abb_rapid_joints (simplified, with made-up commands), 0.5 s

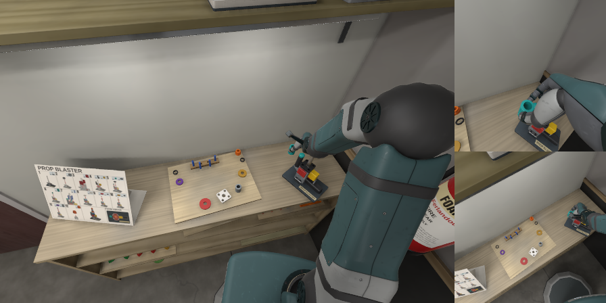R joints 2 26 124 -12 37, 600 11 278, 20 36 -91, 85 -52 -1, 12, tips 15 28 124, 15 66 125, 7 44 63. Torso joints 781. Base. Head 11 51. Camera 15 187 927, 61 12 -78, 19 -98 0
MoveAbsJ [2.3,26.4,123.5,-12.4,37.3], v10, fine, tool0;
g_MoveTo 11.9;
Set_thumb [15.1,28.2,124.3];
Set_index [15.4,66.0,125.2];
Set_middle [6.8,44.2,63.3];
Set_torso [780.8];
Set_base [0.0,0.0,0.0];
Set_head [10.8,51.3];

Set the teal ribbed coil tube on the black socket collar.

MoveAbsJ [12.0,23.8,116.4,-2.8,36.7], v300, fine, tool0;
g_MoveTo 0.0;
Set_thumb [16.4,45.6,119.4];
Set_index [17.3,48.6,120.0];
Set_middle [6.8,44.2,63.2];
